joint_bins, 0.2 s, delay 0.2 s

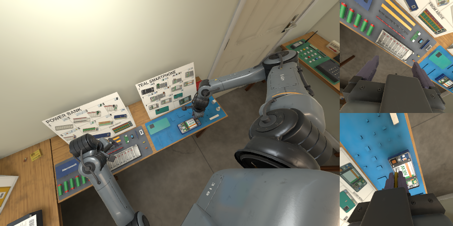R joints 21 78 -64 111 -53 -25 -121, 268 -418 96, 0 0 -100, -79 61 0, 13. L joints 17 -7 -16 94 -6 -112 23, 495 87 221, 0 0 -100, 0 -100 0, 94. Torso joints 594. Base. Head -52 66. Camera 197 -47 901, 25 -32 -91, -79 -62 0

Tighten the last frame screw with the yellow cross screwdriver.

130 128 126 127 129 129 90 22 128 128 128 128 128 128 128 255 128 128 128 128 128 128
